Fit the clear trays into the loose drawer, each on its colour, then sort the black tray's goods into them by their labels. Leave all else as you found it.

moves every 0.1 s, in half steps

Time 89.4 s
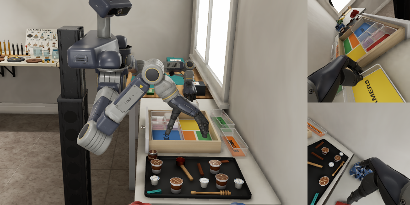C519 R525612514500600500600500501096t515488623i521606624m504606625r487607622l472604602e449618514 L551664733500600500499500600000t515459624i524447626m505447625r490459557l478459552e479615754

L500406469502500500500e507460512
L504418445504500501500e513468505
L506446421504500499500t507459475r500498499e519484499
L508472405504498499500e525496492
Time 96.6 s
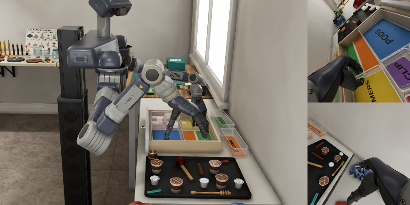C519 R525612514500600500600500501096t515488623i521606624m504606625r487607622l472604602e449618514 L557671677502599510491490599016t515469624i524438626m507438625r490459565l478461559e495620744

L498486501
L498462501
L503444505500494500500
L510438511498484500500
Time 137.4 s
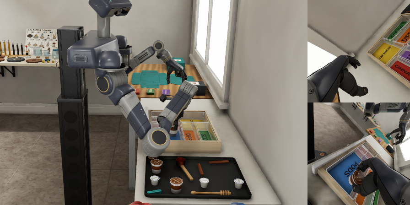C519 R523654631499600499471500596036t515521624i524572625m506573625r490542556l478541551e502636545 L535634741500600500403500525071t515496624i524411626m506411625r490460566l479461560e447627752

R452498591500476500500
R452500591500476498500
R455500588502476499500
R465508565502482500500
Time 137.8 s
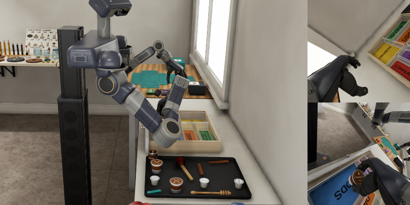C519 R514655649500600499456501590036t515521624i524572625m506573625r490542556l478541551e513633561 L535634741500600500403500525071t515496624i524411626m506411625r490460566l479461560e447626752

R477516542502488500500
R487514517
hold
hold
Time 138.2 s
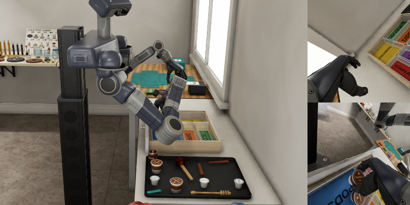C519 R510657657500600499449500586036t515521624i524572625m506573625r490542556l478541551e515634566 L535634741500600500403500525071t515496624i524411626m506411625r490460566l479461560e447626752

hold
hold
hold
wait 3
R499520496e496502493
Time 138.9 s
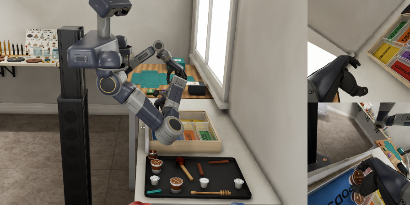C519 R510657657500600500449500586036t515521624i524572625m506573625r490542556l478541551e515634566 L535634741500600500403500525071t515496624i524411626m506411625r490460566l479461560e447627752

R500540494500498498500
R500548494
R499550498
R499542498
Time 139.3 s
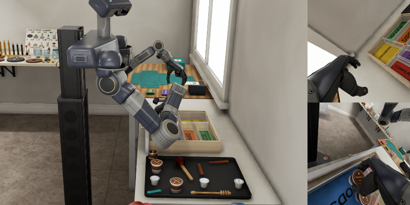C519 R510666656500600500448500586036t515521624i524572625m506573625r490542556l478541551e511638564 L535634741500600500403500525071t515496624i524411626m506411625r490460566l479461560e447626752

R499530498
R499516498
R498506500
hold
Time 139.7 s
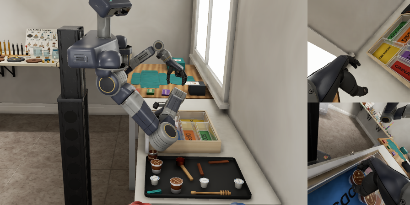C519 R510672656500600500448500586036t515521624i524572625m506572625r490542556l478541551e509639564 L535634741500600500403500525071t515496624i524411626m506411625r490460566l479461560e447626752

hold
hold
Rt500505499i499497499m500497499
Rt500499500i500499500m500499500
Rt500499500i500502500m500502500
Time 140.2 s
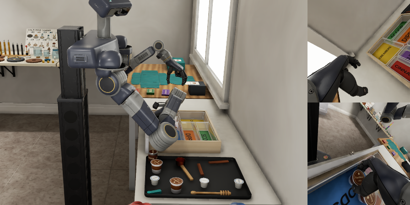C519 R510672656500600500448500586038t515519624i524572625m506573625r490542556l478541551e509639564 L535634741500600500403500525071t515496624i524411626m506411625r490460566l479461560e447627752

Rt500498500i500503500m500503500
Rt500497500i500504500m500504500
Rt500493500i500508500m500508500r500499502l500499502
Rr501497503l501497503
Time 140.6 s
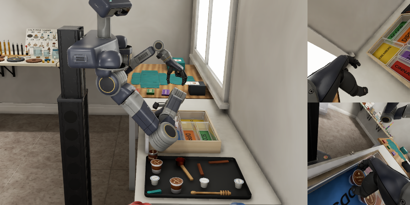C519 R510672656500600500448500586047t515516624i524577625m506578625r490542556l478541552e509640564 L535634741500600500403500525071t515496624i524411626m506411625r490460566l479461560e447626752

R499498498r500499506l501499505
Rr500500504l501500503
Rr500500503l500500502
Rr500500502l500500502
Rr500500502
Rr500500502l500500502
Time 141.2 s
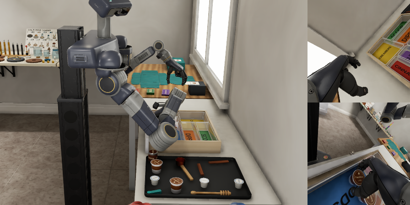C519 R510672656500600500448500586055t515512624i524581625m506582625r490540564l478539558e509639564 L535634741500600500403500525071t515496624i524411626m506411625r490460566l479461560e447626752

Rr500500502
Rr500500502l501500502
R499488498
R499466498
R499438496
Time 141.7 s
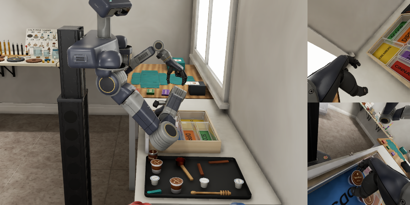C519 R510668656500600500448500586055t515512624i524581625m506582625r490540566l479539560e510638564 L535634741500600500403500525071t515496624i524411626m506411625r490460566l479461560e447626752

R499416489e531462500
R501424463500502500500t500497500i499503500m500503500e518470478
R505458425500506500500e483494444
R507486401500508502500m500502500e455512425
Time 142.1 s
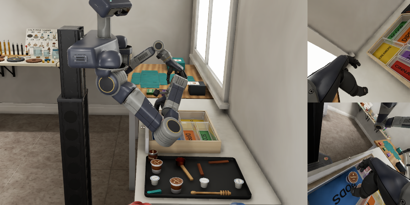C519 R511654648501600500450500587059t515510624i523584625m506584625r490540566l479539560e512633558 L535634741500600499403500525071t515496624i524411626m506411625r490460566l479461560e447627752

R507498392500506502500i500501500e441516423
R509500393500506500500e436516428
R508500395500506500500e432512433
R508502395498506501500
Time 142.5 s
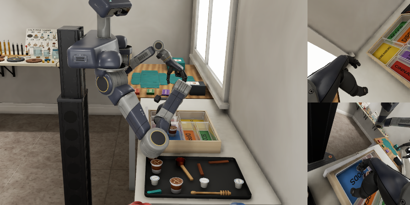C519 R513654625500600501455499589061t515509624i523584625m506585625r490540566l479539560e497637542 L535634741500600500403500525071t515496624i524411626m506411625r490460566l479461560e447627752

R509502393498506501500
R509500393500506500500e430490441
R509500393500506500500e434470434
R509502391498506501500e438456435
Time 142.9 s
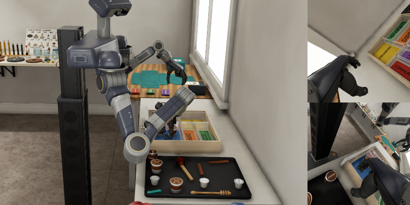C519 R515654601500600501459499591061t515509624i523585625m506585625r490540566l479539560e482635529 L535634741500600500403500525071t515496624i524411626m506411625r490460566l479461560e447627752

R509500393498506501500e440458445
R510500395500508500500e440454452
R510500395500508500500e444444453
R508500395498506500500e450446461
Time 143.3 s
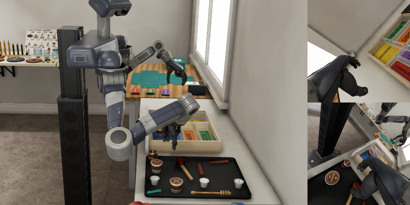C519 R518654578500600501465499594061t515509624i523585625m506585625r490540566l479539560e468624517 L535634741500600500403500525071t515496624i524411626m506411625r490460566l479461560e447627752

R508500395498506500500e458450471
R508500395500506500500e465452477
R508500395500506500500e472454481
R510502397500508502500e480452482
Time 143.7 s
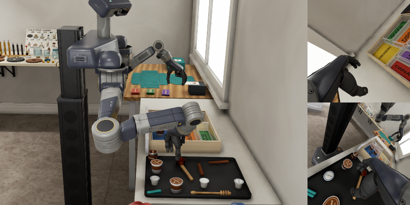C519 R520654554500600501469499595061t515509624i523585625m506585625r490540566l479539560e459614512 L535633741500600500403500525071t515496624i524411626m506411625r490460566l479461560e447627752

R510504397498508501500e489460487
R507514415498506500500e495482495
R503530449e498504501
R499532479e501508502
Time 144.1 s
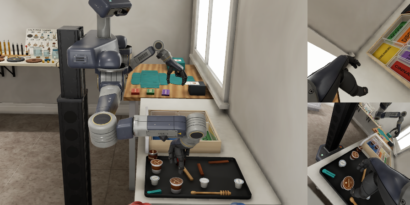C519 R521658536500600501474499596061t515509624i523585625m506585625r490540566l479539560e457609510 L535633741500600500403500525071t515496624i524411626m506411625r490460566l479461560e447626752

R499516496e501508502
R500504500e502502500
hold
hold
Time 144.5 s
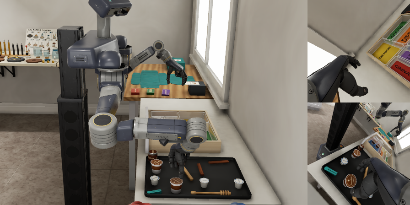C519 R522660536500600500473500596061t515509624i523585625m506585625r490540566l479539560e457610510 L535633741500600500403500525071t515496624i524411626m506411625r490460566l479461560e447627752

hold
hold
R498498501
R497498503
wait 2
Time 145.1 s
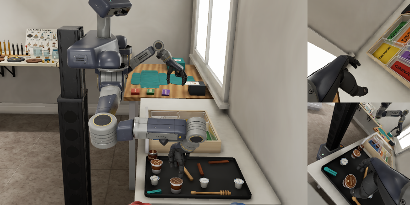C519 R522660536500600500473500596061t515509624i523585625m506585625r490540566l479539560e457610510 L535633741500600500403500525071t515496624i524411626m506411625r490460566l479461560e447626752

hold
R499516498
R497534497
R497546497
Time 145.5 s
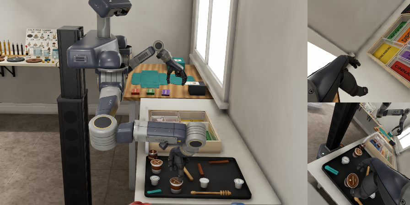C519 R521665536500600500473500596061t515509624i523585625m506585625r490540566l479539560e457612511 L535633741500600500403500525071t515496624i524411626m506411625r490460566l479461560e447626752

R499550498
R498542500
R498530501e501506502
R498516500
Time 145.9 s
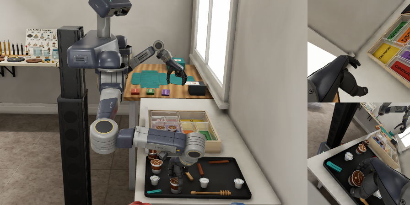C519 R521673535500600500473500596061t515509624i523585625m506585625r490540566l479539560e457616512 L535633741500600500403500525071t515496624i524411626m506411625r490460566l479461560e447626752

R498504500
hold
Rt500505500i500495500m500496500
Rt500513500i500488500m500488500
Ri500488500m500488500
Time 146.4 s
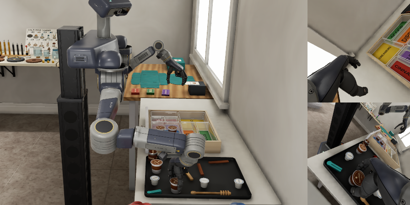C519 R521674535500600500473500596055t515511624i523581625m506582625r490540566l479539560e457616512 L535633741500600500403500525071t515496624i524411626m506411625r490460566l479461560e447626752

Rt500511500i500489500m500488500
Rt500501500i500499500m500499500
Rt501505499i500499500m500499499r500500498l500500498
Rt501510498i500498499m500497498r500500497
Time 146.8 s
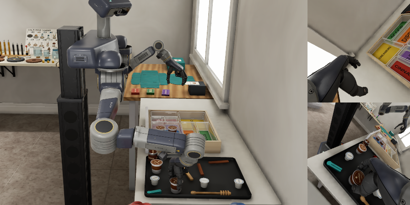C519 R521674535500600500473500596039t515520624i524573625m506574626r490540565l479539559e457616512 L535633741500600500403500525071t515496624i524411626m506411625r490460566l479461560e447626752

Ri499496499r500500497l501500497
Rt501510498i499493499m500493498r500500497
Rr500500497l501500498
Rr500500497l500500498
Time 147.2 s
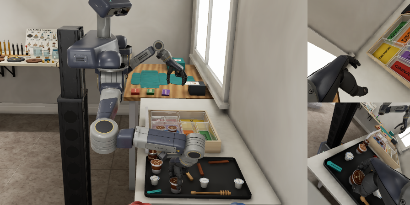C519 R521674535500600500473500596037t515521624i524572625m506573625r490540562l479539556e457616512 L535633741500600500403500525071t515496624i524411626m506411625r490460566l479461560e447626752

Rm500494499r500500497l500500498
hold
R498496501t500511498r500501497l500501498
R498474501
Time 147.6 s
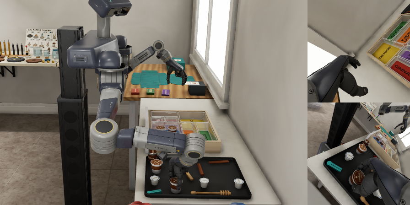C519 R521673535500600500473500596036t515521624i524572625m506573625r490540559l479540554e457616512 L535633741500600500403500525071t515496624i524411626m506411625r490460566l479461560e447626752

R499450506
R500428523500496500500r499501499l500501498
R501418546500492500500e513470491
R502436575500490500500e522476493
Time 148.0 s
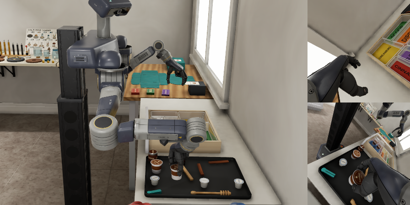C519 R522659541500600500470500596036t515521624i524572625m506573625r490541557l478541551e458611511 L535633741500600500403500525071t515496624i524411626m506411625r490460566l479461560e447626752

R502462598500486500500r500502499e533490498
R504482608500484500500e546506505
R504494608500484500500e555510510
R504500608502484499500e561510513
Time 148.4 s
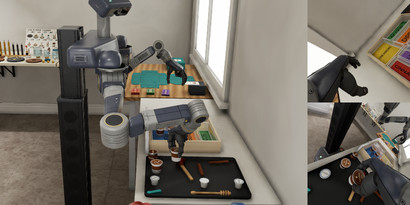C519 R523654563500600499460501592036t515521624i524572625m506573625r490543556l478541551e468610511 L535633741500600500403500525071t515496624i524411626m506411625r490460566l479461560e447626752

R504500608502484499500e571510520
R503500610500484500500e577508524
R503500610500484500500e585504532
R504500608502484500500e585502538
